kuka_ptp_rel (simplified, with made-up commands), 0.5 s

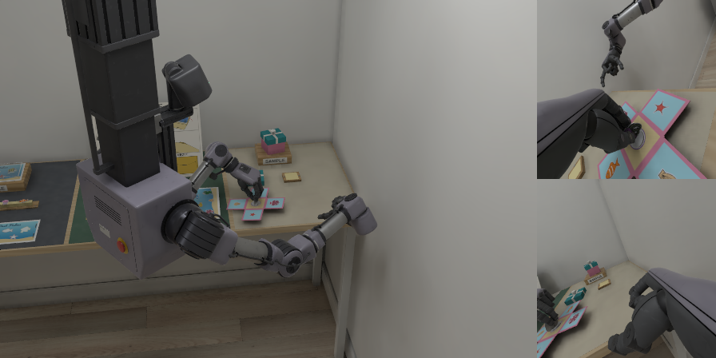R joints 46 6 58 66 -76 -2, 681 -110 883, -22 82 -53, 95 30 7, 63, tips 15 5 124, 22 42 64, 5 125 121, -11 38 58, -27 36 55. L joints 28 3 97 45 -92 -56, 588 161 846, 21 -14 -97, -36 91 -22, 0, tips 15 -42 124, 21 -56 125, 5 -50 125, -12 -43 56, -28 -40 50. Torso joints 445. Base. Camera -729 -1246 2187, 59 60 -55, 71 -70 0

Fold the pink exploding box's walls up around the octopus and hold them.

L: PTP_REL {A1 6.64, A2 1.50, A3 -12.42, A4 19.35, A5 3.98, A6 -14.01}
L: GRIP(0.1)
L: SET_thumb({thumb_x -0.7, thumb_y -2.8, thumb_z -1.9})
L: SET_index({index_x 0.0, index_y 0.0, index_z -1.0})
L: SET_middle({middle_x 0.0, middle_y 1.0, middle_z -1.1})
